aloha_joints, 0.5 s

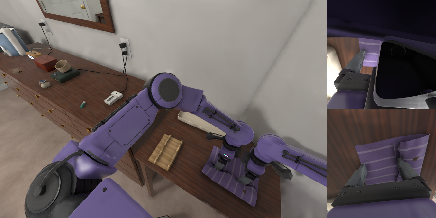R joints 101 29 60 94 -57 -78 -11, 504 -119 15, -4 0 -100, -100 -4 4, 87. L joints 110 -2 45 78 -35 -65 -12, 503 -14 15, -4 0 -100, -100 -3 4, 90. Torso joints 708. Base. Camera 116 47 631, 58 41 -71, 57 -82 0
[1.914, -0.031, 0.789, 1.360, -0.606, -1.134, -0.213, 0.96, 1.757, 0.514, 1.041, 1.632, -1.002, -1.359, -0.198, 0.93, 0.708, 0.000, 0.000, 0.000]

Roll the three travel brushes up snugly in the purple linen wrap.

[1.961, -0.011, 0.827, 1.402, -0.595, -1.182, -0.172, 0.77, 1.812, 0.533, 1.043, 1.659, -0.940, -1.406, -0.185, 0.75, 0.708, 0.000, 0.000, 0.000]
